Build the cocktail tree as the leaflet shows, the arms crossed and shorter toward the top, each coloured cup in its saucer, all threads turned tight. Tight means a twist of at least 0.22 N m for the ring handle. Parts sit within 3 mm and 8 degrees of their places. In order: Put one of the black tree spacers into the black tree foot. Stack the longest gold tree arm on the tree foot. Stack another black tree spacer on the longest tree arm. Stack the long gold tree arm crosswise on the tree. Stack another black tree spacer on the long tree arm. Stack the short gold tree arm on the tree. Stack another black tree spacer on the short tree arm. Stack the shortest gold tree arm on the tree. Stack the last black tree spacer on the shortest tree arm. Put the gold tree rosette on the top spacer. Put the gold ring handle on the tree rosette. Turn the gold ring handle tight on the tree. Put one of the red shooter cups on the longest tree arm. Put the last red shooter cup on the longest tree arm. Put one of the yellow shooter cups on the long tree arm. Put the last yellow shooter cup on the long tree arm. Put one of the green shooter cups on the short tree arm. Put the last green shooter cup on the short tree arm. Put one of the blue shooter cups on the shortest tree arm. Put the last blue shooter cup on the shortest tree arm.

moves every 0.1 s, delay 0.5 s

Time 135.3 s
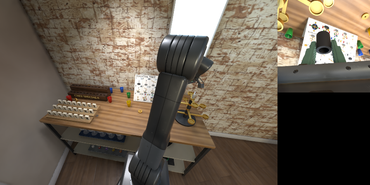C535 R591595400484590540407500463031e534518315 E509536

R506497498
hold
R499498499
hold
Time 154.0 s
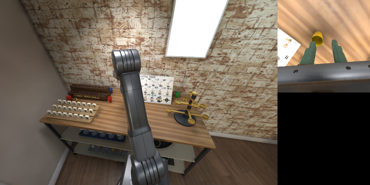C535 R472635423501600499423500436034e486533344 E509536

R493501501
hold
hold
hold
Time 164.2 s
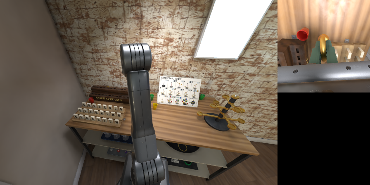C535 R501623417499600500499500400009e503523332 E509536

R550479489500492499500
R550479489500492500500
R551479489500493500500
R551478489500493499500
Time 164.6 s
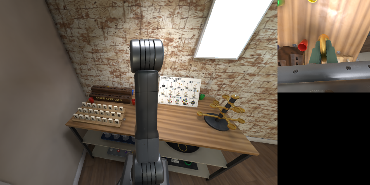C535 R526613412499600500512500401009e511520327 E509536

R550479489500492499500
R550479488500492500500
R550479488500493500500
R550479489500493500500
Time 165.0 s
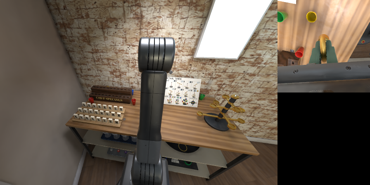C535 R545605408499600500522501402009e518519324 E509536

R550479489500493499500
R550478489500493499500
R550479489500492500500
R549479489500492500500
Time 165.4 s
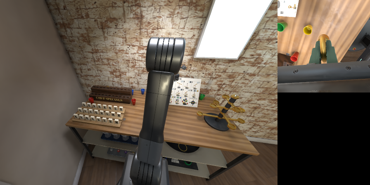C535 R570595403499600500534501406009e525520323 E509536

R544481490500493499500
R537483491500495499500
R526488493500496500500
R516493495
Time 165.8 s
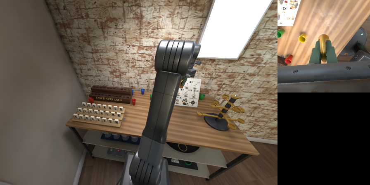C535 R589587399499600500543500410009e534522326 E509536

R506496497
hold
hold
R499499499
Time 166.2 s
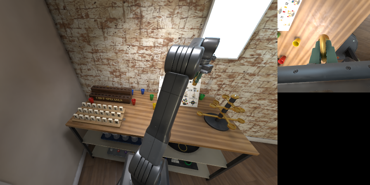C535 R608579395499600500552501414009e542526330 E509536

hold
hold
R497499500
hold
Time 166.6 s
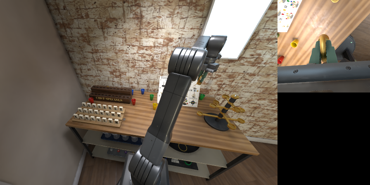C535 R610578395499600500552500415009e543527330 E509536

R497499499
hold
hold
hold
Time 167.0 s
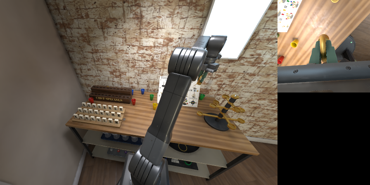C535 R610578395499600500552500415009e543527330 E509536

B500497500
B500488500
R500499499 B500476500
B500464500
B500453501
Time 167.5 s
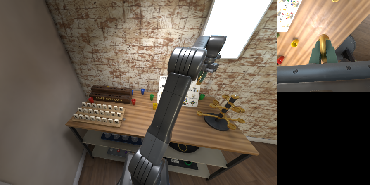C535 R609579395499600500552500415009e543527330 E509536

B499445501
B499439501
B499436500
B500435500
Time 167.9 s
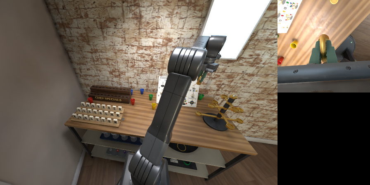C535 R610578395500600500552500415009e544527330 E509536

B500437501
B500441501
B500449501
B500458500
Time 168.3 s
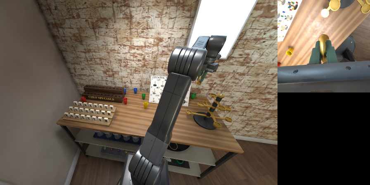C535 R609578395499600500552500415009e543527330 E509536

B500469500
B500480500
hold
hold
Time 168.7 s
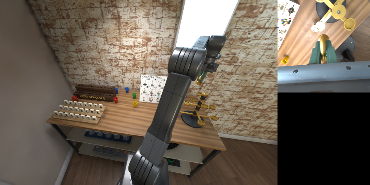C535 R609579395499600500552501415009e545527330 E509536

hold
hold
hold
hold
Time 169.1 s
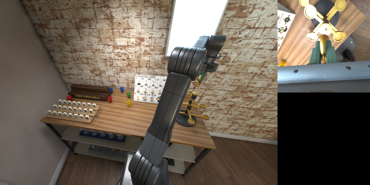C535 R609579395499600500552501415009e542527330 E509536

hold
R499500499
R499504498500498500500
R499509498500494500500
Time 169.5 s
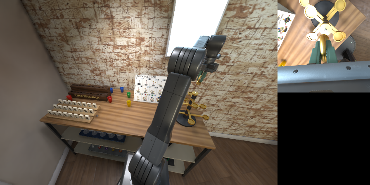C535 R609578395499600500552500415009e543527330 E509536

R499517497500490500500
R499525496500487500500
R499527496500488500500
R499524497500492500500
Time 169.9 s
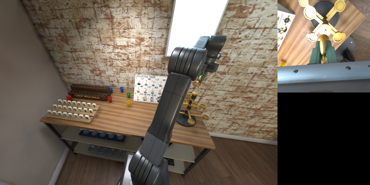C535 R610580395499600500554500416009e543527330 E509536

R499518498
R499512499
R499507499501500499500
R499505499
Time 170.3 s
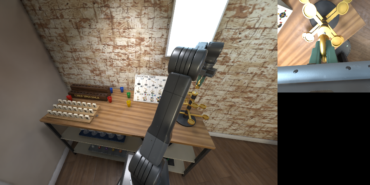C535 R610589394499600500566500425009e543527330 E509536

hold
R499501499
hold
hold
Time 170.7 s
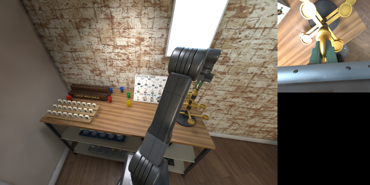C535 R610596393500600500569500427009e543527330 E509536

R499501499500522500500
R499501499500544500500
R499501499500553500500
R499501499500553500500
R499501499500554500500
R499501499500554500500
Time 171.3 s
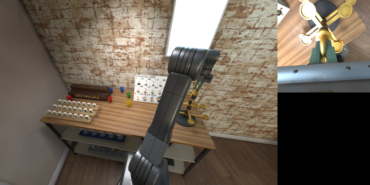C535 R610596393500600500566500425009e543527330 E509536

R499501498500554500500
R499500498500554500500
R499500498500554500500
R499500498500554500500
